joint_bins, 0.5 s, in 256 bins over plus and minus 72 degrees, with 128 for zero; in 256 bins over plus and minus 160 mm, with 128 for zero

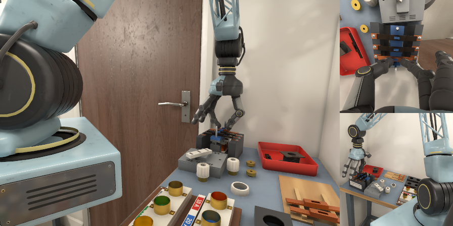R joints 26 29 42 115 -26 46 -84, 625 72 110, -2 0 -100, -41 91 1, 16, tips 0 -20 176, 30 106 171, 0 19 178, -30 101 173. Torso joints 480. Camera 88 -397 264, 53 83 -17, 84 -54 0

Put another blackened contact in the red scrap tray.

128 128 128 128 128 128 128 54 128 121 129 128 134 123 128 137 130 128 138 120 128
